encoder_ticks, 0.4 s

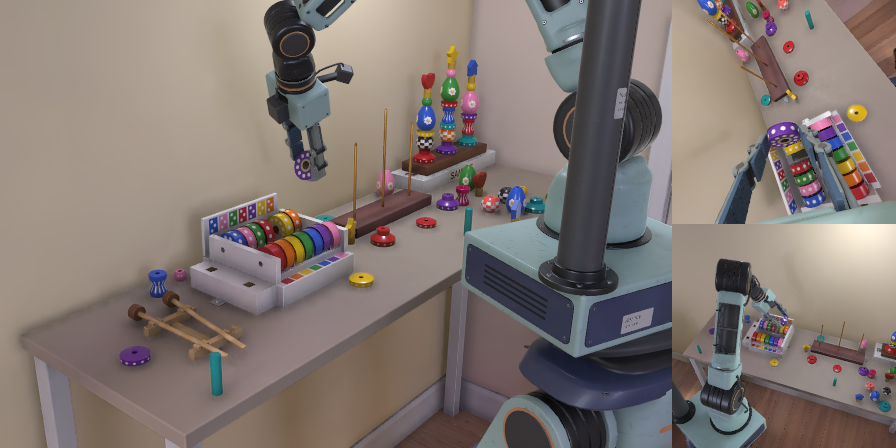R joints -21 27 20 109 -55 51 -22, 513 195 204, 42 -31 -85, -90 -21 -38, 52. Torso joints 378. Base. Camera -671 772 591, 82 -44 -36, -47 -88 1
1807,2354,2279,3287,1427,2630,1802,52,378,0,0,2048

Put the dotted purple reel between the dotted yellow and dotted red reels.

1669,2551,2261,3064,1395,2867,1746,46,378,0,0,2048
